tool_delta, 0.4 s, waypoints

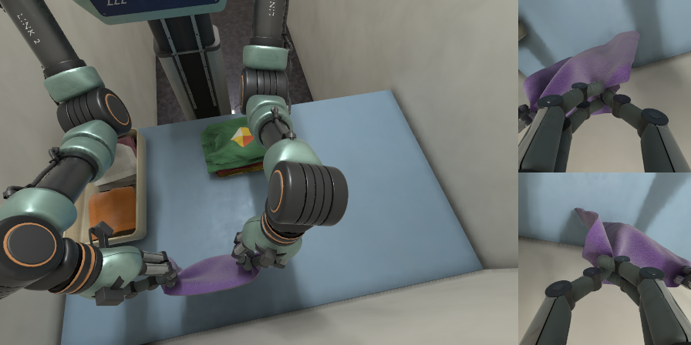R -175 481 0, 35 93 -8, 79 -25 55, 0, tips 0 0 143, 12 0 143, -12 8 147. L -9 480 33, -26 94 -24, 93 18 -31, 0, tips 0 6 145, 12 -9 146, -12 -7 148. Base. Camera 760, 0 92 40, 100 0 0

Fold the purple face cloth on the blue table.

R511498512498505500501t500523483i500487492m500475487 L512500512500502500500t500471481i500521489m500526485 B500500500
